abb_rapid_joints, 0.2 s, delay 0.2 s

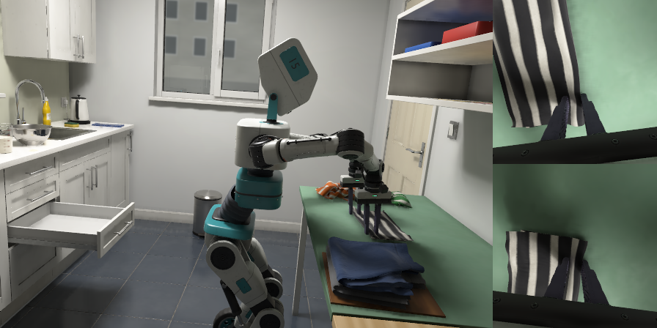R joints 107 28 -120 96 -81 64 -29, 495 -132 814, 9 1 -100, -99 -5 -9, 26. L joints 82 30 -87 98 78 -88 -19, 479 106 814, 9 0 -100, -99 -4 -9, 26. Torso joints 286. Base. Camera 61 -1625 1353, -5 98 -20, 100 6 7
T_ROB_R: MoveAbsJ [107.1,27.5,-120.3,96.1,-81.0,64.3,-29.3], vmax, fine, tool0;
T_ROB_R: g_MoveTo 25.5;
T_ROB_L: MoveAbsJ [82.3,29.5,-87.1,98.0,78.4,-88.3,-19.0], vmax, fine, tool0;
T_ROB_L: g_MoveTo 25.6;
Set_torso [285.6];
Set_base [0.0,0.0,0.0];

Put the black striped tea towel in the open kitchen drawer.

T_ROB_R: MoveAbsJ [107.7,27.7,-120.8,97.4,-83.5,63.0,-27.3], vmax, fine, tool0;
T_ROB_R: g_MoveTo 11.0;
T_ROB_L: MoveAbsJ [82.4,29.8,-87.5,99.3,76.3,-87.6,-18.0], vmax, fine, tool0;
T_ROB_L: g_MoveTo 11.5;
Set_base [-0.1,0.0,0.0];
